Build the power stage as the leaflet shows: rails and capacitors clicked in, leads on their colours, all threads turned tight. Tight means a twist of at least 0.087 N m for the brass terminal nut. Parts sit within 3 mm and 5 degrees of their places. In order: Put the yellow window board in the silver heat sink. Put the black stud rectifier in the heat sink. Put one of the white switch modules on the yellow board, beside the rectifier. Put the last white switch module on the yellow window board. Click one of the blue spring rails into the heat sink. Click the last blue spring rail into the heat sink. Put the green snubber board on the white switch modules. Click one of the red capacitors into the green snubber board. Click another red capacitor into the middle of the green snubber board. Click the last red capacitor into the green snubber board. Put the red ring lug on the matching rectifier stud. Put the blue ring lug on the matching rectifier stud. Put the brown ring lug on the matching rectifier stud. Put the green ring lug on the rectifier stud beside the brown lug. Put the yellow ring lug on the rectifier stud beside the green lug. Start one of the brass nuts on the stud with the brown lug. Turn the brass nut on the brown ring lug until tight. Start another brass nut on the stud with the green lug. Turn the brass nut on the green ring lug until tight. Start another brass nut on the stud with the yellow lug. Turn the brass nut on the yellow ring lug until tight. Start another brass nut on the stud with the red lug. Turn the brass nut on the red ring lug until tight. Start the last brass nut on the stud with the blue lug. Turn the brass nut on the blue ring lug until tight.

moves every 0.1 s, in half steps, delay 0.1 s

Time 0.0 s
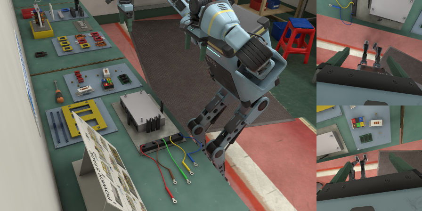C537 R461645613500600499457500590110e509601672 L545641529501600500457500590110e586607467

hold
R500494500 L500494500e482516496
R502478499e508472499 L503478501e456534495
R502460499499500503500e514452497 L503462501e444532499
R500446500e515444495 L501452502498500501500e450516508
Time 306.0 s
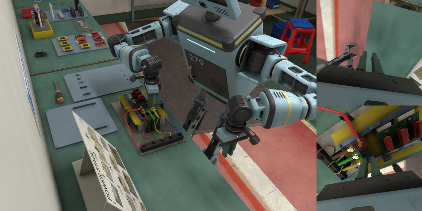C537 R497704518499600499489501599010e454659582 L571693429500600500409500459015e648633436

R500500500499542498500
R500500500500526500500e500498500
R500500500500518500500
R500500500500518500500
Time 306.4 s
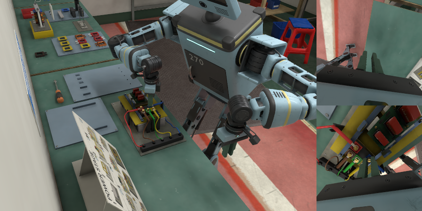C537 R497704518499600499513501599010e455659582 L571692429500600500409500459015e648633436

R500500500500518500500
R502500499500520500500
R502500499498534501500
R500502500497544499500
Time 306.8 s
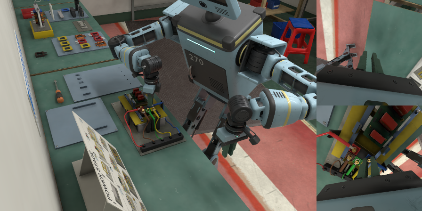C537 R497704518499600499533502594009e455661582 L571693429500600500409500459015e648633436

R500502500499528498500
R500502500500510500500
hold
hold
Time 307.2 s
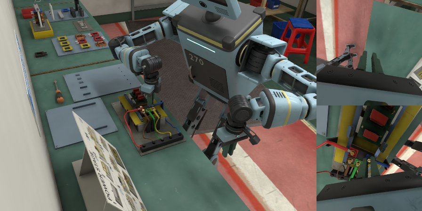C537 R497704518499600498545502590009e455662582 L571693429500600500409500459015e648633436

R500500500500500500510
R500500500500500500505
R500498500
R500484500
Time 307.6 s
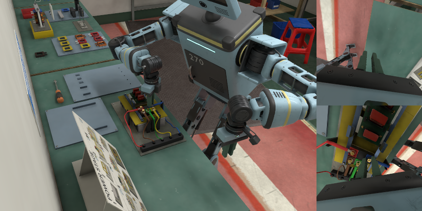C537 R497704518499600499545502589014e455662582 L571693429500600500409500459015e648633436

R500470500
R500464500
R500466500
R498480501e496482495
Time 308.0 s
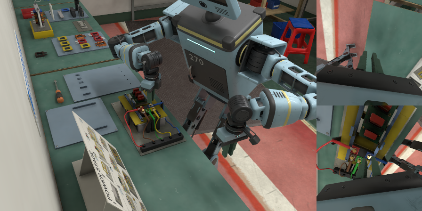C537 R497697518499600498545502589014e455658581 L571692429500600500409500459015e648633436

hold
R500500500
hold
R500496500500500500540
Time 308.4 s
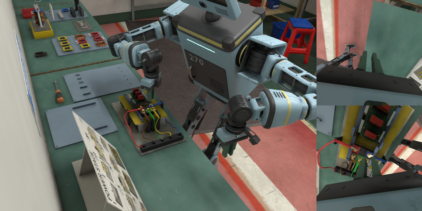C537 R497696518499600498545502589014e454657580 L571692429500600500409500459015e648634436

R497482503500498500540e494476500
R493462509500494500540e488452507
R474452528500482500530e478436533
R454448550500466500500e473436565
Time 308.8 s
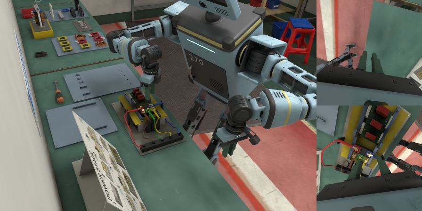C537 R495689521499600498539502592054e451648584 L571692429500600500409500459015e648633436

R437458572502454499500e474456594
R424466585502444499500
R420472591501440502500
R422472590501442502500
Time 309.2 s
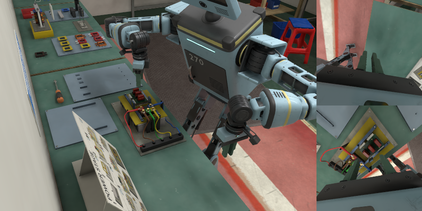C537 R479681538499600498500502600060e447641608 L571693429500600500409500459015e648633436

R423472587503442501500
R430476578503446501500
R447482560502460499500
R467488538500474500500
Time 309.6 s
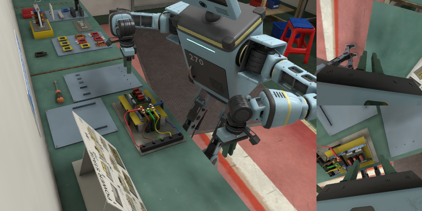C537 R465675555499600498463501593060e450639629 L571692429500600500409500459015e648633436

R485494518
R496498506501496502500
hold
hold
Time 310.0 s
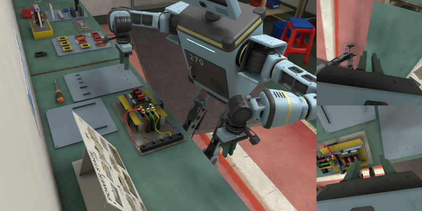C537 R463674558499600498457501590060e451639632 L571693429500600500409500459015e648633436

hold
hold
hold
hold
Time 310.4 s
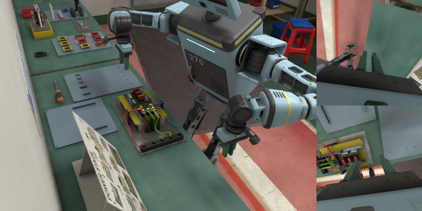C537 R463675558499600498458501591060e451639632 L571693429500600500409500459015e648633436

hold
hold
hold
hold
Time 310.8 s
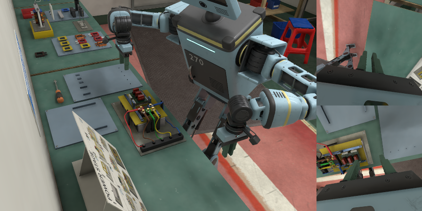C537 R463675558499600498458501591060e451639632 L571692429500600500409500459015e648633436

done
